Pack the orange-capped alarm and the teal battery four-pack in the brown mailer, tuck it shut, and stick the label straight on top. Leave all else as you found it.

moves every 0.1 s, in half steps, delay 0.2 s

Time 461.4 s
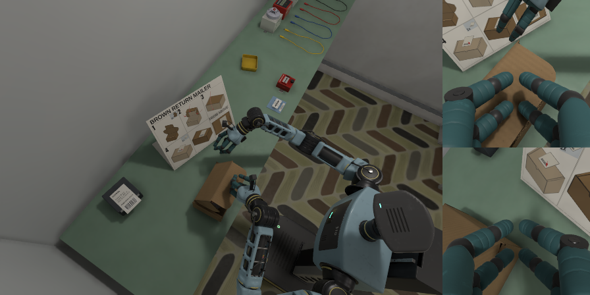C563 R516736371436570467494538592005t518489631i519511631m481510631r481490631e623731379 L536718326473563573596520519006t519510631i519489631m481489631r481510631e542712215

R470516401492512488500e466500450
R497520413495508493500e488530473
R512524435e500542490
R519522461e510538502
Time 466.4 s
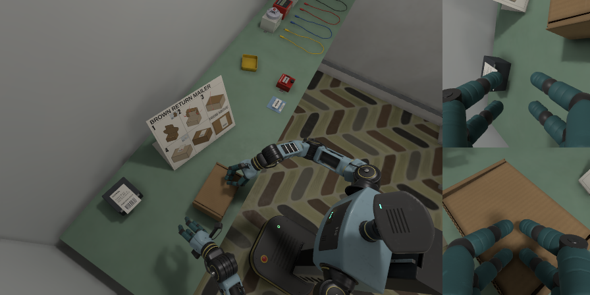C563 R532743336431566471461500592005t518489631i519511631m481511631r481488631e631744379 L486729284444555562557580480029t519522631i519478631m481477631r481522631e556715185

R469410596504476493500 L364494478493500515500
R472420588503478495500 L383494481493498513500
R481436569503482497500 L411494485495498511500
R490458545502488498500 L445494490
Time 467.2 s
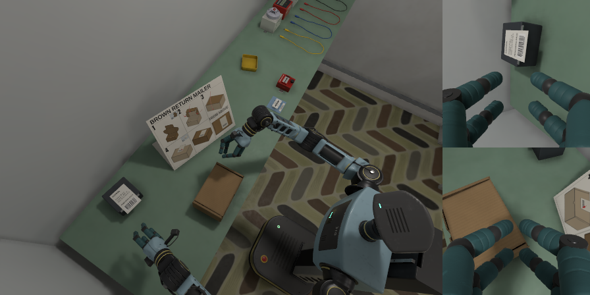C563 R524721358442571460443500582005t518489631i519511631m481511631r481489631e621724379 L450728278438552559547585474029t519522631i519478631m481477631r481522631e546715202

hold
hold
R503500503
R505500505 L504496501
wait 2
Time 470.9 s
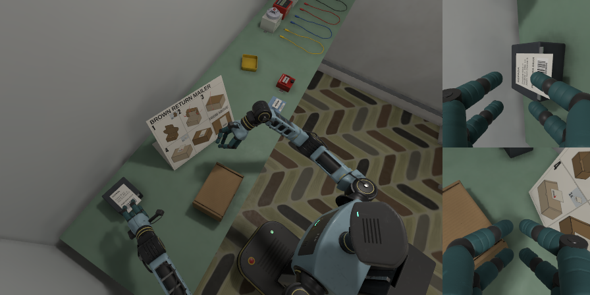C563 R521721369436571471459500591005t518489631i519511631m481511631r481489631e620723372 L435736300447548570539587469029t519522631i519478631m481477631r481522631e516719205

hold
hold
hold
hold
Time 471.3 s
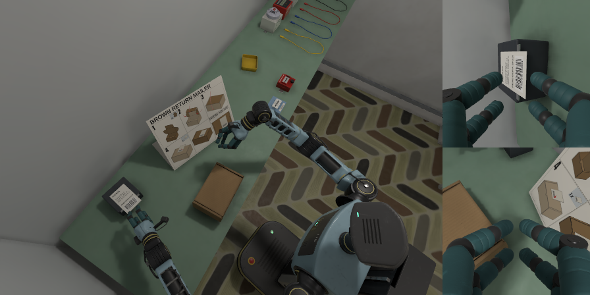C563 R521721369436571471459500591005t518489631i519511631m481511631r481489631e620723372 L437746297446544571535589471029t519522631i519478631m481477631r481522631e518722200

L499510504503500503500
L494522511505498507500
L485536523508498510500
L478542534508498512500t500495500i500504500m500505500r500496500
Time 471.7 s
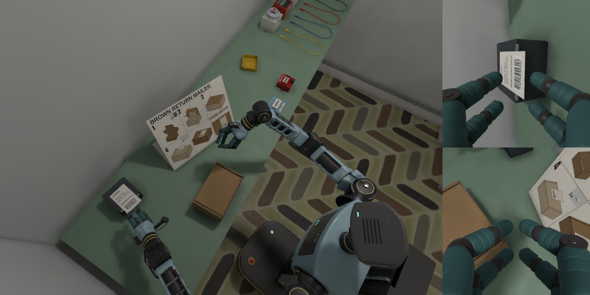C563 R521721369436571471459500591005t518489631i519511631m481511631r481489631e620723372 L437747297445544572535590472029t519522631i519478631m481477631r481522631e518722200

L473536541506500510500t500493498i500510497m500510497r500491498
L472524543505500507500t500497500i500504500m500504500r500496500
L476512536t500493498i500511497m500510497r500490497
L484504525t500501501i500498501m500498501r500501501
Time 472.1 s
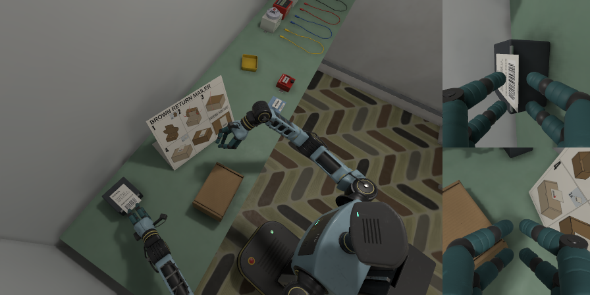C563 R521721369436571471459500591005t518489631i519511631m481511631r481489631e620723372 L433753303443538573530592476018t519517630i519483630m481483630r481517630e517725205

L491498512
Lt500503501
hold
Lt500495500i500504501m500504501r500496501
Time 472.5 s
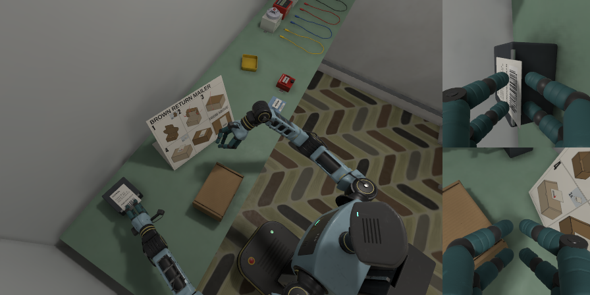C563 R521721369436571471459500591005t518489631i519511631m481511631r481489631e620723372 L430754307442537573529593477018t519517631i519484630m481484630r481516631e516727212

L504498501i500504500r500496500
Lt500495500i500505500m500505500r500495500
Lt500495500i500505500m500506500r500494500
Lt500495500i500505500m500506500
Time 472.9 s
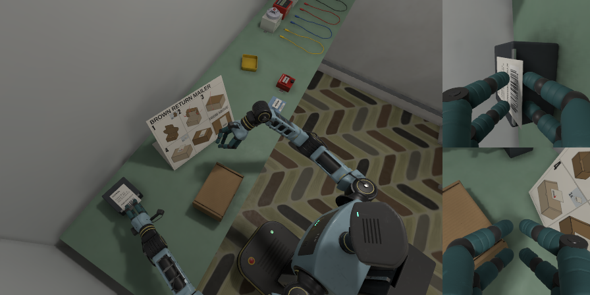C563 R521721369436571471459500591005t518489631i519511631m481511631r481489631e620723372 L429754307442537573529593477012t519513631i519486631m481486631r481514631e516727212

Lt500495500i500505500m500505500r500495500
Lt500495500i500505500m500506500r500494500
Lt500496500i500505500m500503500
Lt500494497i500508496m500509496r500492496
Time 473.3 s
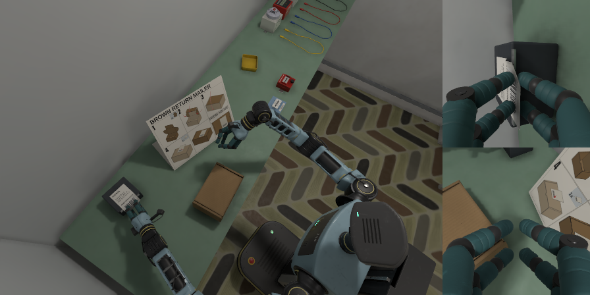C563 R521721369436571471459500591005t518489631i519511631m481511631r481489631e620723372 L429754307442536573529593477001t519508631i519491631m481491632r481508631e516727212

Lt500484491i500524486m500525485r500478486
Lt500475483i500535473m500537471r500467474
Lt500474481i500537470m500539467r500466471
Lt500475482i500536471m500539468r500466472
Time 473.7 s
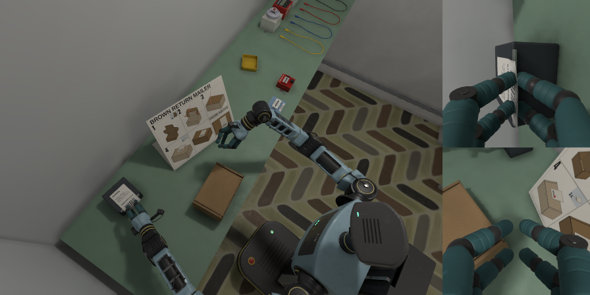C563 R521721369436571471459500591005t518489631i519511631m481511631r481489631e620723372 L429754307442536573529593477000t519506631i519494631m481493631r481504630e516727212

Lt500476484i500535472m500538470
hold
hold
L507494497497500495500
L507484495495500493500
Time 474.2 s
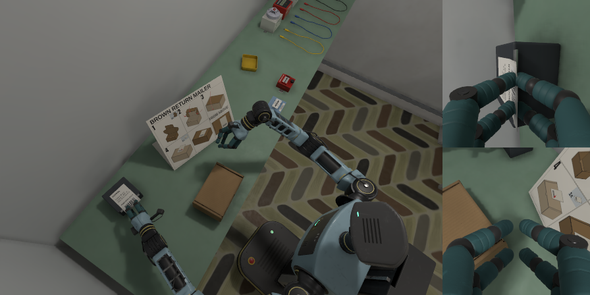C563 R521721369436571471459500591005t518489631i519511631m481511631r481489631e620723373 L429754307442536573528593477000t519505630i519494630m481493631r481504630e515727213

L510462492492500488500
L515438487489500485500e495466497
L518408482487500485500e493452496
L522390482489500485500
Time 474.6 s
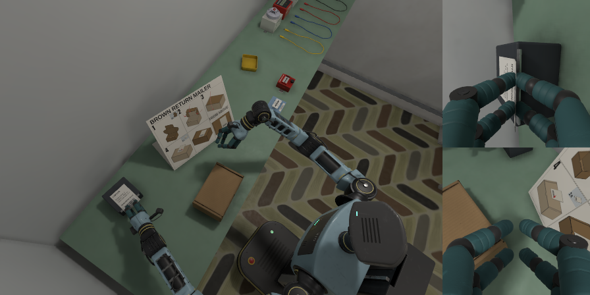C563 R520721369436571471459500591005t518489631i519511631m481511631r481489631e620723373 L429751307443540572532591474000t519504629i519494630m481494631r481503630e515726212

L535390489490500488500
L554402496492498490500m500538469
L586428511493496492500
L616454523495494495500
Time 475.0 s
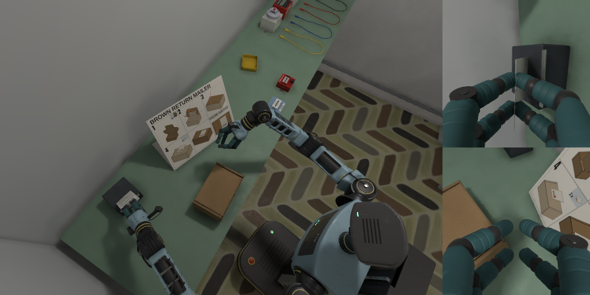C563 R521721369436571471459500591005t518489631i519511631m481511631r481489631e620723372 L433735304447549569539587469000t519504629i519494630m481494631r481503630e515719210

L639478537497494495500
L650490543499492496500
L656496547498492498500e501494494
L658498547498492498500e498496510
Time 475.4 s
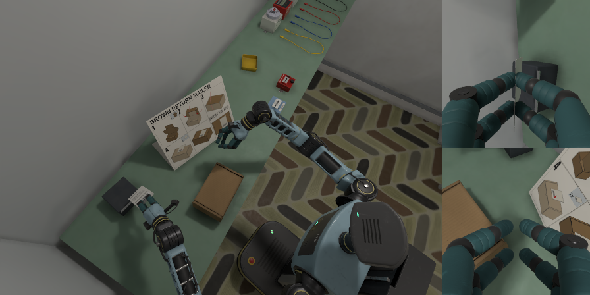C563 R521721369436571471459500591005t518489631i519511631m481511631r481489631e620723372 L451728307446553566543584468000t519504629i519494630m481494631r481503630e516715205

L660500547498492498500e491492523
L660500547498494498500e487494540
L658498547498494498500
L658498547498494498500
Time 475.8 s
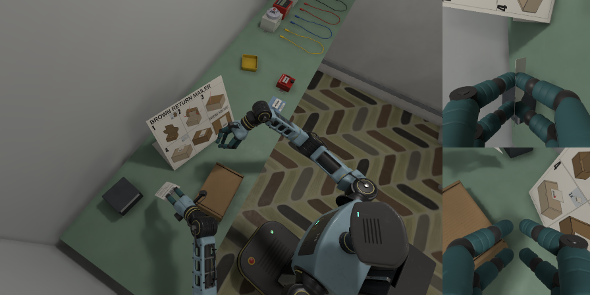C563 R521721369436571471459500591005t518489631i519511631m481511631r481489631e620723372 L476727315443554562546584469000t519504629i519494630m481494631r481503630e516714205

L658498547498492498500
L658498545500492498500
L654498544500492498500
L646498542498492498500
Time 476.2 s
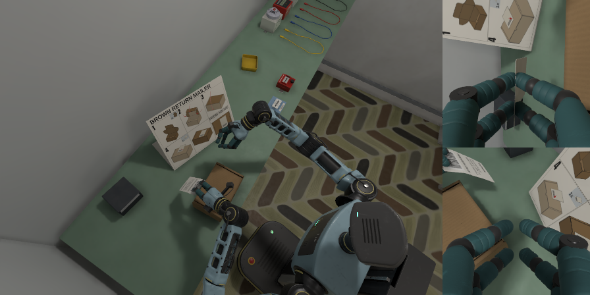C563 R521721369436571471459500591005t518489631i519511631m481511631r481489631e620723372 L501727322441555559548583471000t519504629i519494630m481494631r481503630e514713215

L621498535498494498500e508488612
L589498526e511484582
L552500514500498498500t500478485i500536471m500538468r500467473e508488547
Le505498524
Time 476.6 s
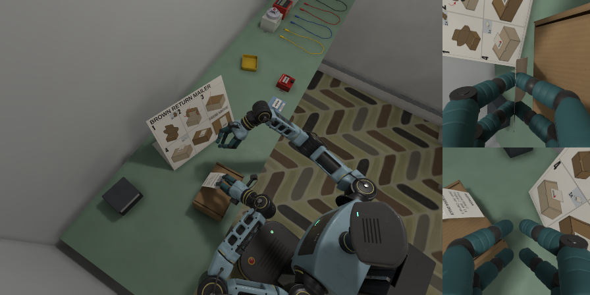C563 R521721369436571471459500591005t518489631i519511631m481511631r481489631e620723372 L523727328439556557550582473000t519504629i519494630m481494631r481503630e513712234

hold
hold
L502500498
hold
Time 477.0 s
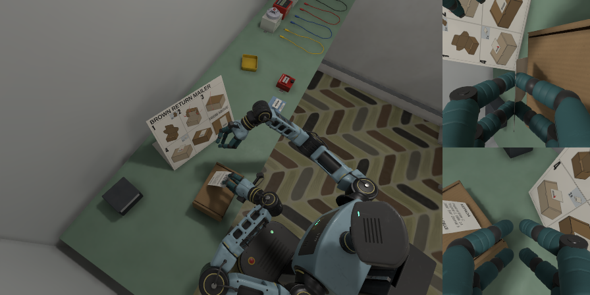C563 R521721369436571471459500591005t518489631i519511631m481511631r481489631e620723372 L528727329439556556551582473000t519504629i519494630m481494631r481503630e514711240

hold
hold
L500498498
hold
L500500498
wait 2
R501508488500496500500 L500506498
R498518473500490500500 L500516498
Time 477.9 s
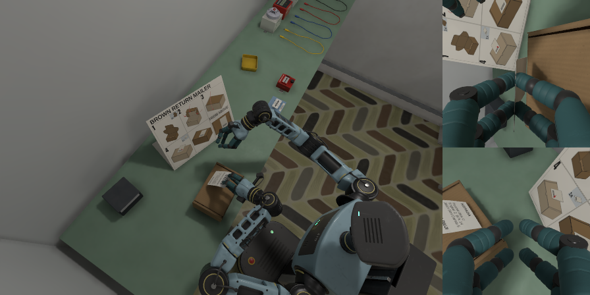C563 R521721369436571471459500591005t518489631i519511631m481511631r481489631e620723373 L528727329439556556551582473000t519504629i519494630m481494631r481503630e514711240

R493536449500482500500 L500534498
R489550430500474500500 L505546497
R486560415500468500500 L510556492
R486566407500466500500 L517556489t500478486m500539467
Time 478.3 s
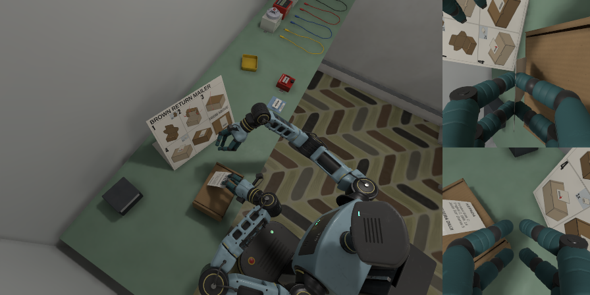C563 R520724365437571468455500589005t518489631i519511631m481511631r481489631e620725372 L527730329439556556551582473000t519504629i519494630m481494631r481503630e514712240

R483564408500468500500 L521554488
R480562412500474500500 L521548488e502516502
R479554426500482500500 L516538491
R478548440 L511526494
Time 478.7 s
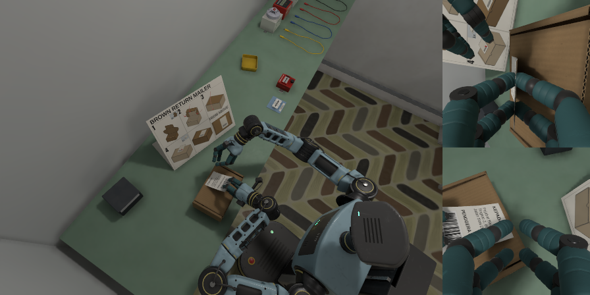C563 R517734351444571458440500580005t518489631i519511631m481511631r481489631e617730368 L529739328439556556551582473000t519504629i519494630m481494631r481503630e514717239

R484540460 L507514495
R491536476
R497528487
R501520494 Lt500483491i500529480m500532477r500474482
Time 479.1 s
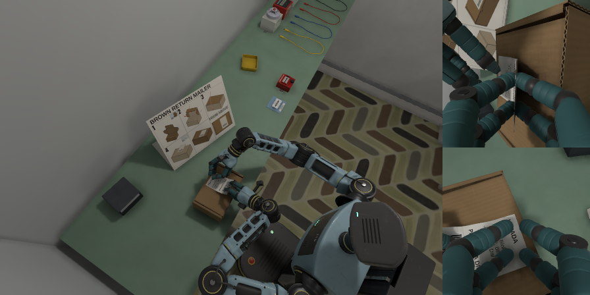C563 R514743340447571453433500575005t518489631i519511631m481511631r481489631e613734364 L531744327439556556551582473000t519504629i519494630m481494631r481503630e514718240

R501520496r500499500 Lt500494497i500511494m500512494r500490495
Lt500501500i500499500m500499500r500501500
Lt500503500i500497500m500497500r500503500
Rr500498501 Lt500505500i500495500m500495500r500505500
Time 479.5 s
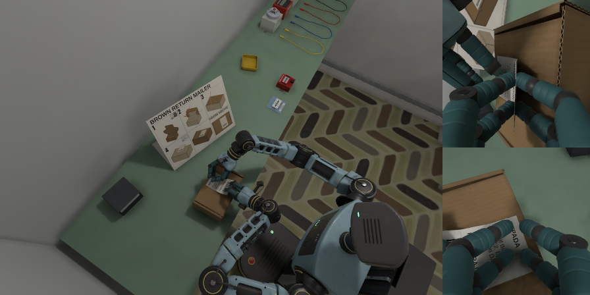C563 R513745339447571454434499575005t518489631i519511631m481511631r481490631e613735364 L532745327439556556550582473000t518505630i519494630m481493631r481504630e514719239

Lt500514500i500487500m500487499r500516500
Lt500516501i500489501m500489500r500518501
Lt500515501r500517500
Rm500500502r500497502 Lt500510500r500512499
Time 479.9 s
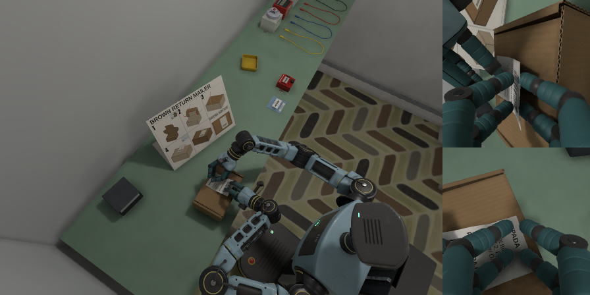C563 R513745339446571454433498575005t518489631i519511631m481511630r481490630e613735364 L532745327439556556551582473008t518512630i519488630m481487631r481510630e514719239

Li500498500m500499500r500507499
Rm500500502 Lt500497499i500506498m500506498r500497499
Lt500487497i500518494m500517494r500483496
Lt500478493i500529486m500529486r500470488
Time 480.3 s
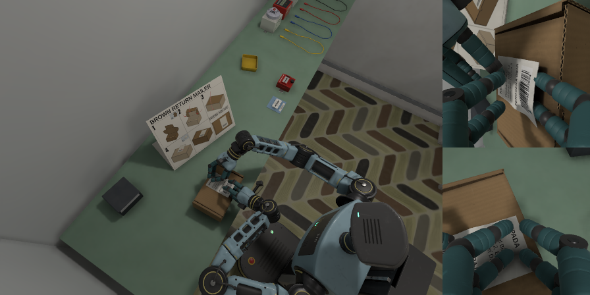C563 R513745339447571454433498575005t518489631i519511631m481511631r481490631e613735364 L531745327439556556550582473030t518526630i519481631m481480631r481523630e514719239

Lt500478491i500530482m500530483r500468484
Lt500491497i500512493m500513494r500486494
Lt500495500i500505499m500508498r500492498
Lt500499501i500500501m500503500r500497500
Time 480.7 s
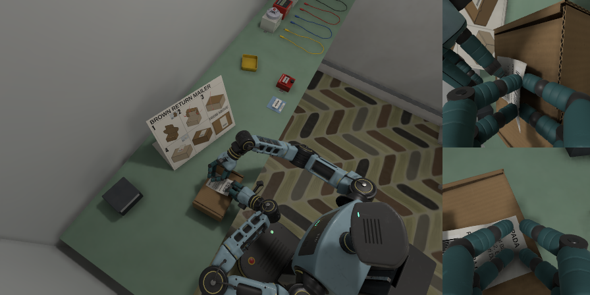C563 R513745339446571454433498575005t518489631i519511631m481510631r481490631e613735364 L531745327439556556550582473000t518511627i519499624m481496625r481508626e514719240

Lt500502502i500498502m500500501r500501501
R500518498497500497500m500501502 Lt500504501i500496502m500498501r500503501
Lt500505502i500495503m500496502r500505502
Rm500502502 Li500494503m500494503
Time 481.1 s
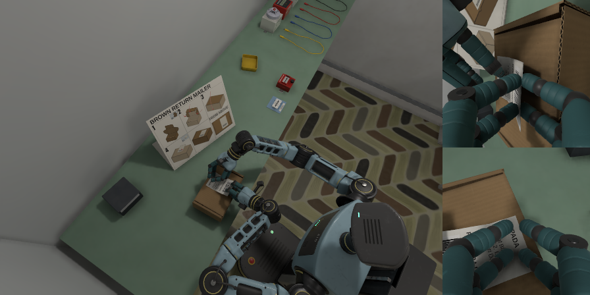C563 R513745339446571454433498575005t518489631i519511631m481510631r481489631e613735364 L532744327439556556551582473000t518511629i519497626m481496627r481509628e514719240

Lt500503501i500494503m500494503r500504502
Li500495502m500495502r500503501
L498502502t500502500i500496501m500496501r500503501
L497502503
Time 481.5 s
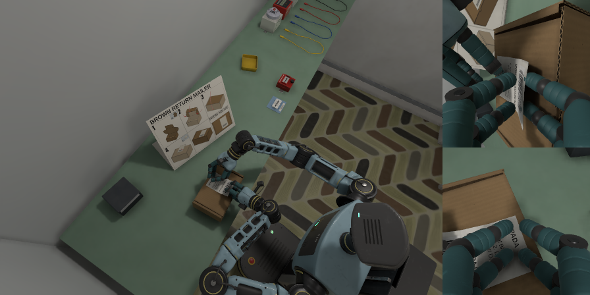C563 R513745339446570454433498575005t518489631i519511631m481510631r481489631e613735364 L532744327439556556551582473009t518516630i519492629m481491629r481513630e514719239

Rm500503502 Lm500498500
Lt500501500i500499500r500502500
Li500499500m500499500
hold
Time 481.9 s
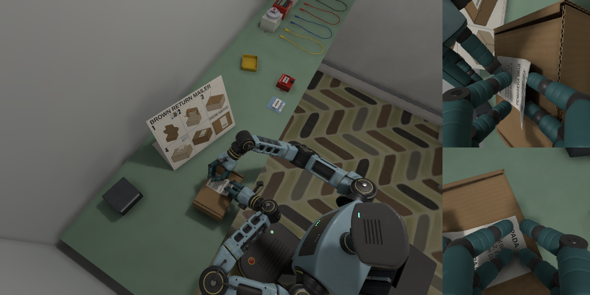C563 R513745339446570454433498575005t518489631i519511631m481510631r481489631e613735364 L531745327439556556551582473014t518518630i519488630m481487630r481515630e514719239

Rm500504502r500498500
L500500500m500499500
L502500498
Rm500504502 L507500495
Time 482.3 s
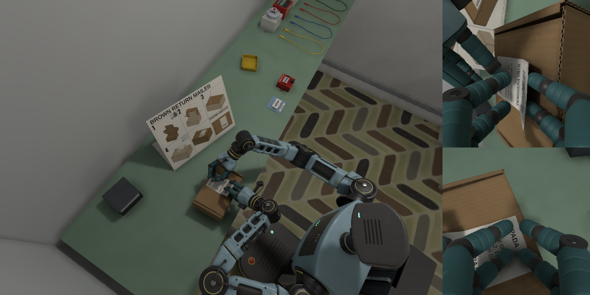C563 R513745339446570454433498575005t518489631i519511631m481510631r481489631e613735364 L531745327439556556551582473015t518518630i519487630m481486630r481517630e514719240

L514500493
L519498490
R501518496m500505502 L523496489i500499500
Rm500506503 L523494489500500500500
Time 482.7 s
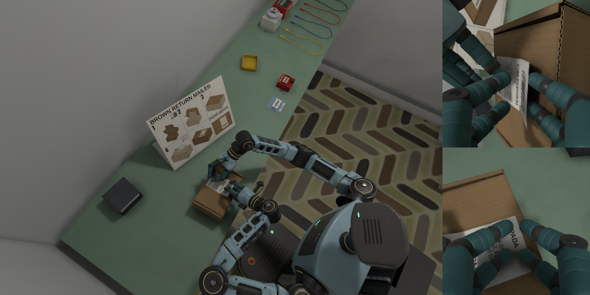C563 R513745339446570453433499575005t518489631i519511631m481510631r481488631e613735364 L532745327439556556551582473016t518519631i519487630m481485630r481518631e514719240

Rr500501501 L521496490
Rm500509504 L518496492
Rm500510504
Rm500510504r500502501 Li500497500m500497500r500501499
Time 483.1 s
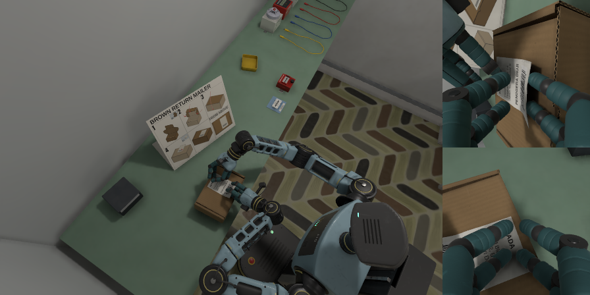C563 R514745339447571453433500574005t518489631i519511631m481507630r481487631e613735364 L534745326439556556550582473018t518520631i519486630m481485630r481518631e514719241

Rm500511504 Lt500501501i500494501m500494501r500503501
Lr500503501
Rm500511504r500501500 Lr500502500
Li500498500
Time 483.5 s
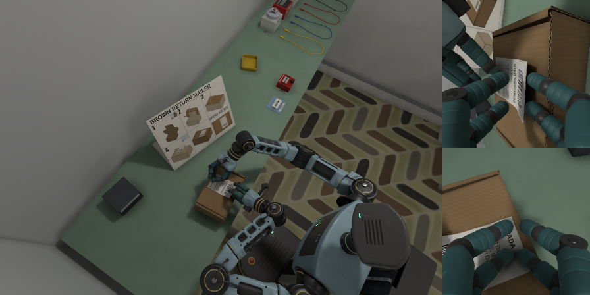C563 R514745338447570453433500575005t518489631i519511631m481509630r481489631e613735364 L536744325439556556550582473019t518519631i519484631m481483631r481519631e515719241

Rm500512504
Rm500513504 L498502502
L496502501
Rm500514504
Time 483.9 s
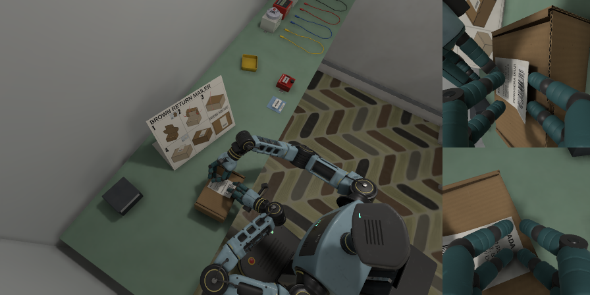C563 R514745339447570453433500575005t518489631i519511631m481509630r481489631e613735364 L536744325439556556550582473024t518520632i519480631m481480631r481520631e515719241

Rr500502500
hold
Rm500515504
hold
Rm500515504 L500500502
R497510505m500516505 L500494500
R498502508500500500500 L500486502498500500500
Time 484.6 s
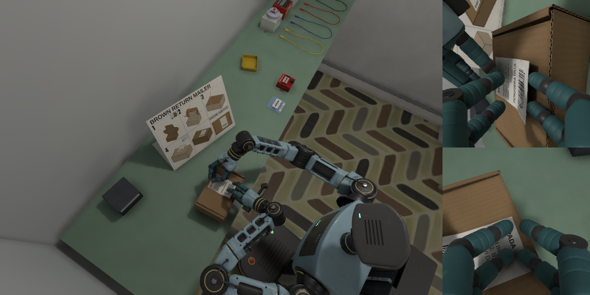C563 R514745338447570453433500574005t518489631i519511631m481509630r481489631e613735364 L536744325439556556550582473024t518520632i519480631m481480631r481521631e514719241

R508490520497498505500 L488476508492504498500
R519480535492498510500m500516504 L476470515486510497500
R537480553484496519500m500512503r500500499 L452470530477518495500
R552486563478496524500m500499500r500499500 L432478540471524494500e495470478
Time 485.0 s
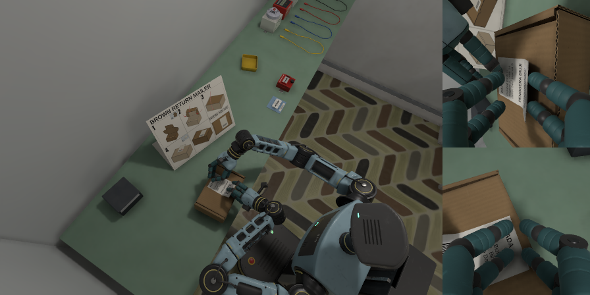C563 R514744340447570452433500574005t518489631i519511631m481516633r481490631e613735364 L535742325440557556551581471024t518520632i519480631m481480631r481521631e514718241

R549502556479496522500m500490497 L413490551473522494500
R536514543484496515500m500488497 L404504553480516496500
R519524525492496508500m500491497 L405516551
R508526510 L413526542
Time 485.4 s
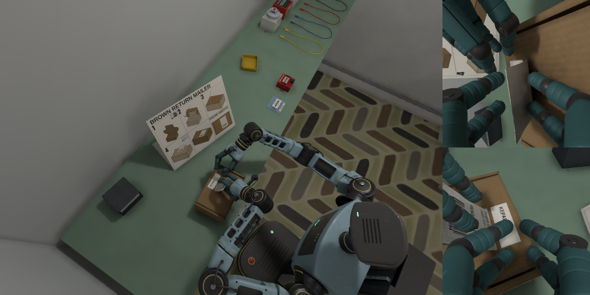C563 R521742349440557444432500573005t518489631i519511631m481518633r481490631e622740368 L524739332448568552549574453024t518520632i519480631m481480631r481521631e514714239

R504522501 L436532531
R502516498 L464534517
R502516498 L496532501r500500501
Rm500498500 L521528490
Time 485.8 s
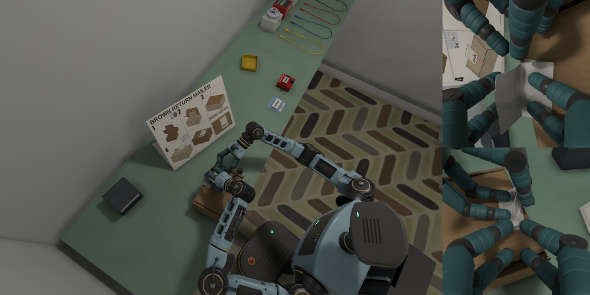C563 R522745351439554442431499572005t518489631i519511631m481512631r481490631e625743369 L510743339450570551548572450024t518520632i519480631m481480631r481520631e514715239

L542520478e498506489
Rm500497500e496508491 L560516470t501505501r500506502e498502491
L569512464t501507501r500508502e499500494
L572512463t501509501r500509502
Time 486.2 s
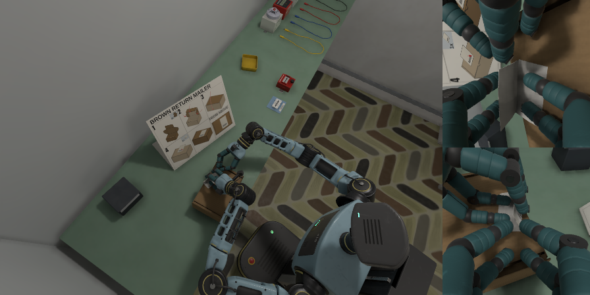C563 R522745351439554442430498572005t518489631i519511631m481512631r481490631e625744369 L513746337450569552548573450019t518515630i519480631m481480631r481514630e514717239

L571510464t501510502r500511503
Rm500497500 L567510468t500510502r500511503
L555510473t500510503
L541510480t500510503r500512503
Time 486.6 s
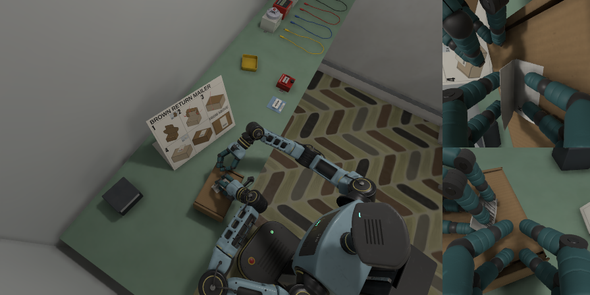C563 R522745351439554442430498572005t518489631i519511631m481511631r481490631e625744368 L524746332449568552547573451021t519517629i519480631m481480631r481515630e514717238

L525510487t500510503r500514503
Rr500499500 Lr500515503
Lt500510502r500516503
Lr500517503
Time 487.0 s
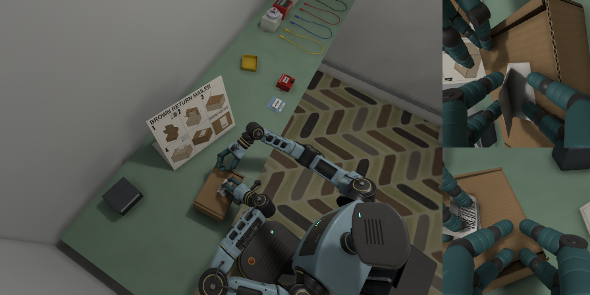C563 R522745351439554442430498572005t518489631i519511631m481510631r481489631e625744368 L530746328449569552547573451023t519519631i519480631m481480631r481515630e514718238

Rm500500501 Lr500518503
Lt500511502r500519503
L502508500t500501500i500504499m500504499r500503501
Rm500501501 L500502500t500496499i500509498m500510497r500495499
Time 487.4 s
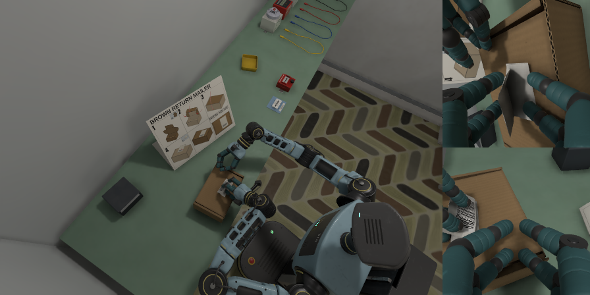C563 R522745351439554442430498572005t518489631i519511631m481510631r481489631e625744368 L530746328449569552548573451023t519519631i519480631m481480631r481515630e514718238

L496498501t500489496i500519493m500520492r500484494
L493496503t500480491i500529484m500530484r500472485
L491496504t500475487i500533477m500533477r500465476
L493496503t500481490i500525483m500527481r500471479
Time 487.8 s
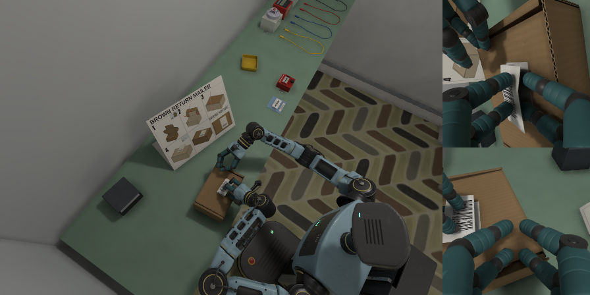C563 R522745351439554442431498572005t518489631i519511631m481510631r481489631e625744368 L530746328450569552548572450003t519511628i519493627m481492627r481508628e514718238

Rm500502502 L493496503
L493496503t500484491m500527481
L493496503
L493496503
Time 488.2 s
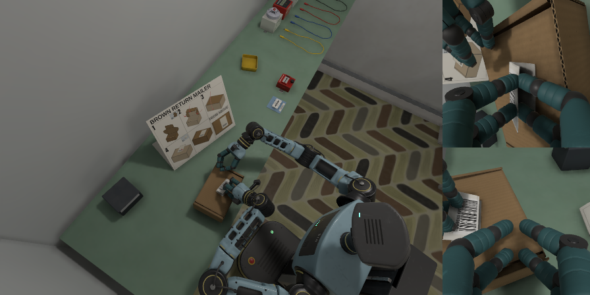C563 R522745351439554442430498572005t518489631i519511631m481510631r481489631e625744368 L529745329450569552548572450000t519507627i519497625m481495626r481505627e514717238

L496496501
hold
Rm500503501
hold
